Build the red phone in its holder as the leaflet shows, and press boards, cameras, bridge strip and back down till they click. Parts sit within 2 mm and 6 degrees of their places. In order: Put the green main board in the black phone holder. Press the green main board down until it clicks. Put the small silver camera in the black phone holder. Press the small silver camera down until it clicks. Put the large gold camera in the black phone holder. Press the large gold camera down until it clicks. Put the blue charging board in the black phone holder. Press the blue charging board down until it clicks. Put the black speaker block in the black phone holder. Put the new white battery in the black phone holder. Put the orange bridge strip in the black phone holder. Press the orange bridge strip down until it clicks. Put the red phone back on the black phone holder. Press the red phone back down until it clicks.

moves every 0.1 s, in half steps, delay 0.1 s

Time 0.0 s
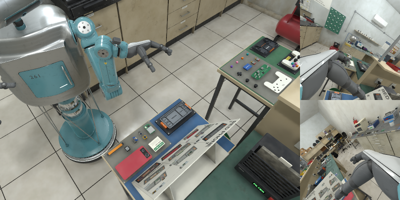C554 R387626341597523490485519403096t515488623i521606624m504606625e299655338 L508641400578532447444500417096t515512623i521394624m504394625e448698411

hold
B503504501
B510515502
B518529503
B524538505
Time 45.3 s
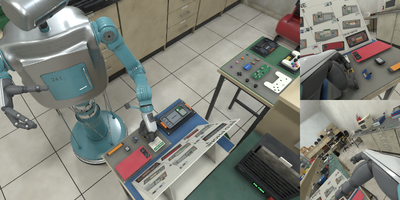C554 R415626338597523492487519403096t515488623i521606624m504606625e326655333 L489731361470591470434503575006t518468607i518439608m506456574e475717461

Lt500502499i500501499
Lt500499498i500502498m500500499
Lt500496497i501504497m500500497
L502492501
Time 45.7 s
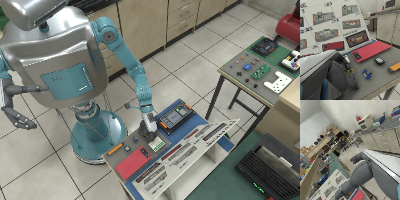C554 R415626338597523492487519403096t515488623i521606624m504606625e326655333 L489731361470591470434503575006t518469606i518441608m506456574e475717461

L503478502t500495498i501506498m500500497
L516468512t500495497i501507497m500500497
L539468525m500500497
L560476540m500500497
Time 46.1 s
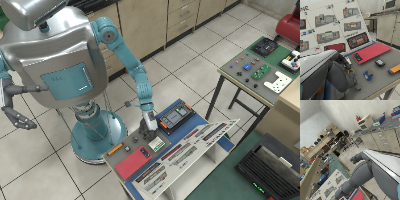C554 R415626338597523492487519403096t515488623i521606624m504606625e326655333 L490728362470591470434503575005t518468607i518440608m506456570e477716460

L575488553
L585498560m500500497
L590500560
L588500559m500500497
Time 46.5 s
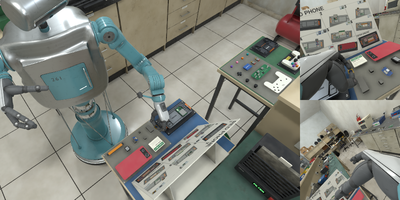C554 R415626338597523492487519403096t515488623i521606624m504606625e326655333 L506725373470591470435503576005t518468607i518440608m506456567e484711469

L587500561500502500500
L587500561
L588502559m500499498
L580504556
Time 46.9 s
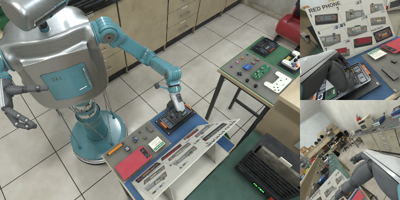C554 R415626338597523492487519403096t515488623i521606624m504606625e326655333 L524724386469590470435503576005t518468607i518440608m506456564e490705478

L570504549
L556504539
L541506529
L526504518
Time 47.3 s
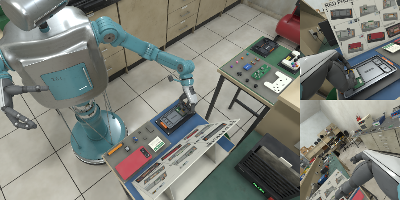C554 R415626338597523492487519403096t515488623i521606624m504606625e326655333 L540725396469590470435503576006t518468607i518440608m506455562e494700482

L511502508
hold
hold
hold
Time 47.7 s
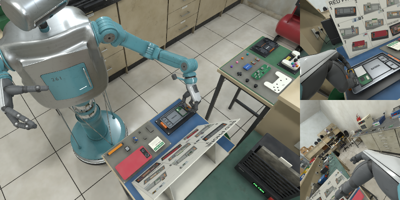C554 R415626338597523492487519403096t515488623i521606624m504606625e326655333 L543726399469590471435503576006t518468607i518440608m506455562e494699482

L500506500501498498500
L500510500501496498500
L500512500
L500510500
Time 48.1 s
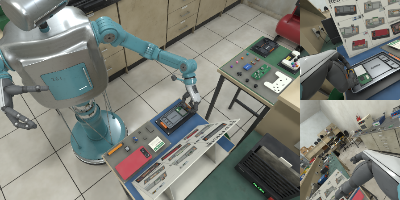C554 R415626338597523492487519403096t515488623i521606624m504606625e327655333 L543727399470591471434503575006t518468607i518440608m506455562e494700482

hold
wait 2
Lt500498499i501504498
Lt500501500i500501500
Li500499500
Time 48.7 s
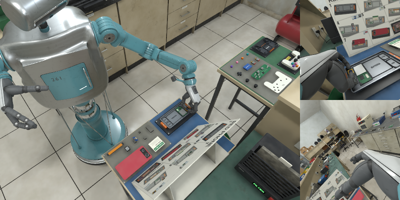C554 R415626338597523492487519403096t515488623i521606624m504606625e327655333 L543728399470591471434503575006t518468607i518440608m506455562e493700482

Lt500502500i500498500
Lt500503500i500497500
Li500497500
Lt500503500
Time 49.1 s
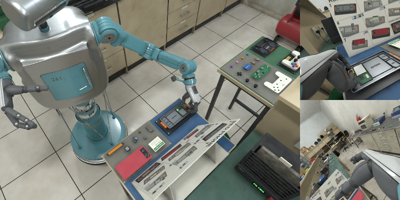C554 R415626338597523492487519403096t515488623i521606624m504606625e326655333 L543728398470591471434503575008t518470606i518439608m506455562e493700482

hold
L500498500
L500490500
L499486504t500500501i500499500m500500501
L500486514t499498500m500501506
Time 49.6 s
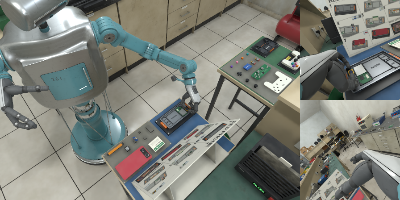C554 R415626338597523492487519403096t515488623i521606624m504606625e326655333 L543727399470591471434503575012t518472606i518437608m506455562e494700482

L500490517i499499500m500500507
Lm500500506
Lt500499500m500500506
Lm500501505
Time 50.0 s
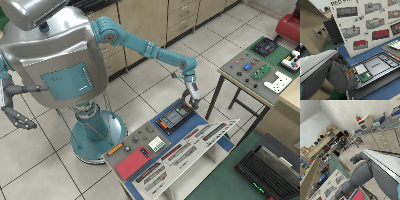C554 R415626338597523492487519403096t515488623i521606624m504606625e326655333 L543725401470591470434503575010t517471606i518436608m506456569e493699484

L500500500i500501499m500500502
L500502497t500495500i501506500m500500502
L499504494
L500504490
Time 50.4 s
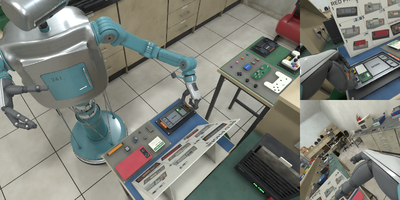C554 R415626338597523492487519403096t515488623i521606624m504606625e326655333 L543725401470591471434503575008t517469607i518437608m506456573e493699484

L498504489498500499500i500506500
L499508492t500499500i500506500
L499512494t500498500i501506500
L501512498t500497500i501505499
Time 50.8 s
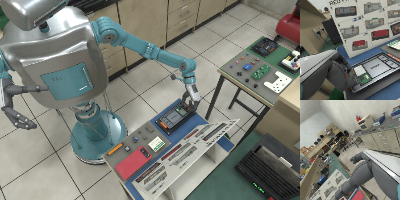C554 R415626338597523492487519403096t515488623i521606624m504606625e326655333 L543726399471591470434504575000t517465607i518444609m506456574e493700483

L500512500t500497500
L500516500t500497500
L500518500t500497500
L500520500
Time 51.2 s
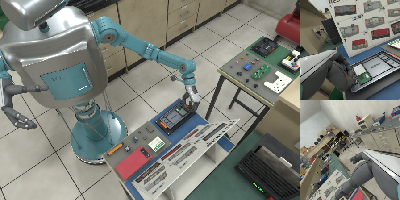C554 R415626338597523492487519403096t515488623i521606624m504606625e327655333 L543728399471591469434504575000t518462606i519449608m506456574e493701482

Lt499497501
hold
hold
L487498494t499506501i498490500
L470480484500500503500t499509502i498486500
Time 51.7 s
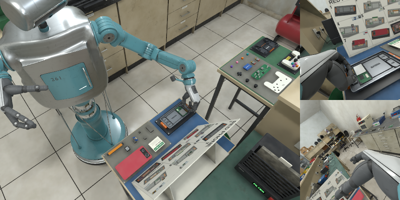C554 R415626338597523492487519403096t515488623i521606624m504606625e326655333 L543728399472591469434505575000t519461605i520449607m506456574e493701482

L445474466497500505500t499510501i498490500
L424484459495500507500t500504500i500497500
L416494453494500508500
L414500452493500510500t500499500e464532482
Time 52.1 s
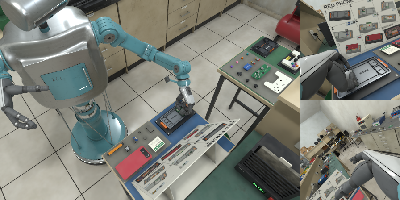C554 R415626338597523492487519403096t515488623i521606624m504606625e327655333 L532724393469590468434504575008t517469606i518437608m506456574e491703482

L412500451491500509500t500499500i500501500
L412500451491500509500
L414500452491500509500
L415502450493500510500
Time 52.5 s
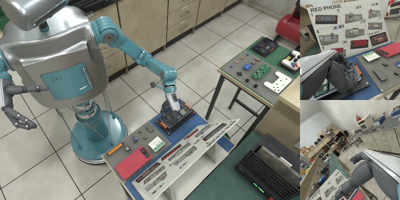C554 R415626338597523492487519403096t515488623i521606624m504606625e326655333 L513724382464586463433503574007t517468606i518438607m506456574e483709478

L415504450493500510500
L416506453491500509500
L424510459493500507500
L436514465497500505500
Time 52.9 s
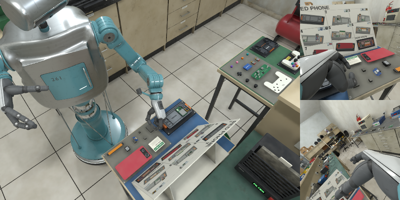C554 R415626338597523492487519403096t515488623i521606624m504606625e326655333 L495725371458581459433503574006t517468606i518438607m506456574e474715472

L452516471498500503500
L463514479
L481508489
hold
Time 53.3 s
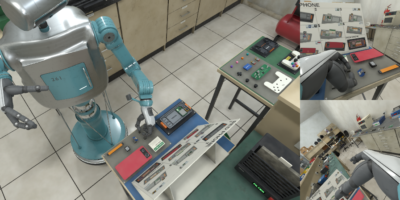C554 R415626338597523492487519403096t515488623i521606624m504606625e326655333 L483728365456579457433503574006t517468606i518438607m506456574e467718468

hold
hold
L482510485507498493500
L466516471514498488500
L471516475
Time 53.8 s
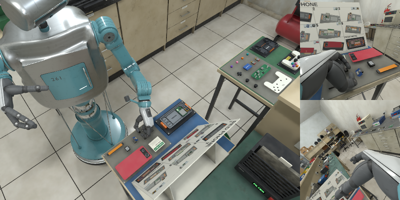C554 R415626338597523492487519403096t515488623i521606624m504606625e326655333 L482729364458580458432503574006t517468606i518438607m506456574e466719467

L488514489
L498512499501500498500
L500510500
L498506499500500500500
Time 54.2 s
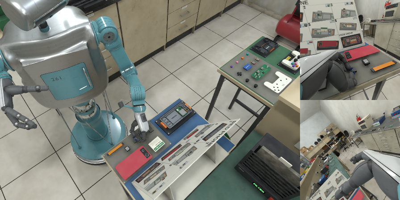C554 R415626338597523492487519403096t515488623i521606624m504606625e326655333 L478732361461584462432502573006t517468606i518438607m506456574e464720463

hold
hold
hold
Lt500496500i500505500
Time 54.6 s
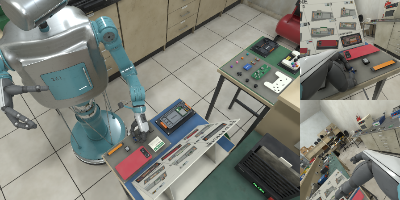C554 R415626338597523492487519403096t515488623i521606624m504606625e326655333 L478733360461584462432502573006t517468606i518438607m506456574e463720463

hold
hold
Lt500498500i500505500
Lt500498500i500499500
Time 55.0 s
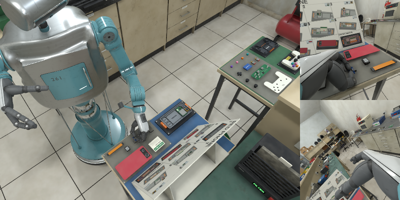C554 R415626338597523492487519403096t515488623i521606624m504606625e326655333 L478733360461584462432502573000t517465606i518442608m506456574e463720463

Lt500501499i500501499
Lt501499498i501503498m500500498
L500500500t501497497i501506497m500500497
L502494501i501505498m500500497
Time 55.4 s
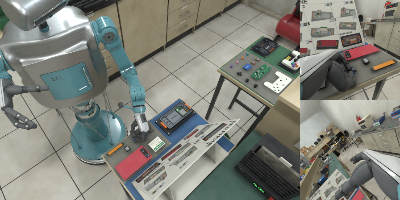C554 R415626338597523492487519403096t515488623i521606624m504606625e326655333 L478733360461584462432502573001t518465606i519443607m506456573e463720463

L502480501t500495498i501505498m500500497
L508468506505500496500t500494498i501505498m500500497
L526464516511502491500m500500497
L546468528516502487500m500500497
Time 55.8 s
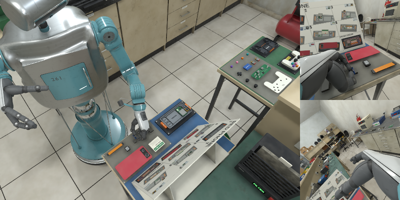C554 R415626338597523492487519403096t515488623i521606624m504606625e326655333 L479728362463586464432502574000t517465606i519444608m506456569e465720462

L561482538523502482500
L567492544527502480500t501494497i501506497m500500497
L568496543528504478500
L566500542528504478500m500500497
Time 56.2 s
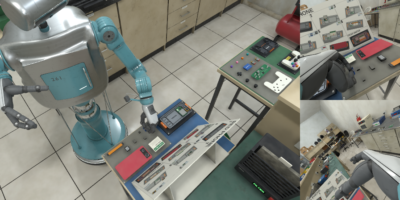C554 R415626338597523492487519403096t515488623i521606624m504606625e326655333 L493725370475595479434499575000t517465606i519444608m506456566e477716461

L568500543528502478500
L565502543525502481500
L560504537521502483500m500499499
L551504531516502487500
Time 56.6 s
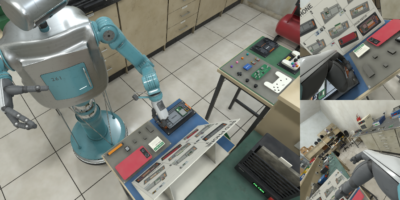C554 R415626338597523492487519403096t515488623i521606624m504606625e326655333 L507725380489599498435494575000t517465606i519444608m506456564e487710463

L539504525511502491500
L525504517
L511502508501500498500
hold
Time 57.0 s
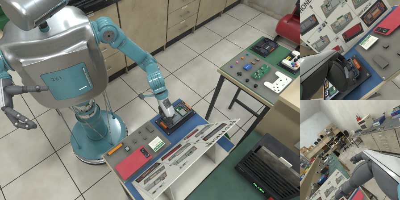C554 R415626338597523492487519403096t515488623i521606624m504606625e326655333 L515726385495600505435493576001t517465606i519444608m506455563e492706466

hold
hold
L500504497500498497500
L498506496499496494500
L500508497498498496500
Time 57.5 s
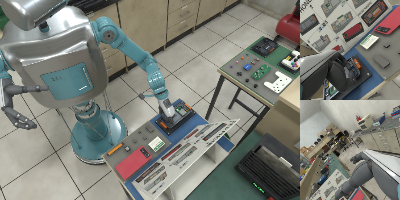C554 R415626338597523492487519403096t515488623i521606624m504606625e326655333 L515727385496600505435493575001t517465606i519444608m506455563e491707466

L500508500
L500508500
L500506500
hold
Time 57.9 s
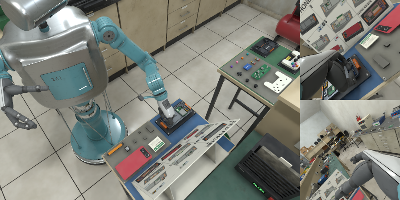C554 R415626338597523492487519403096t515488623i521606624m504606625e326655333 L515728385497600504434495575001t517465606i519444608m506455563e490707467

hold
Lt501495498i500504498
Lt500498499i500501499
Lt500501500i500499500
